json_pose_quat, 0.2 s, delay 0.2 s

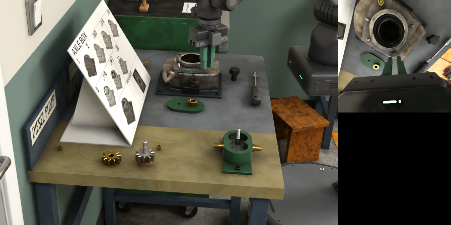R 529 209 950, -1 0 -100, -90 -44 1, 13. Base. Camera 773 1701 1608, -8 -87 -48, -100 8 2
{"arm": {"position": [0.529, 0.209, 0.950], "rotation": [0.003, 0.847, -0.531, -0.002], "gripper": 0.013}, "base": [0.000, 0.000, 0.000]}

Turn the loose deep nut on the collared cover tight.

{"arm": {"position": [0.532, 0.197, 0.950], "rotation": [0.001, 0.848, -0.531, -0.001]}, "base": [0.000, 0.001, 0.003]}
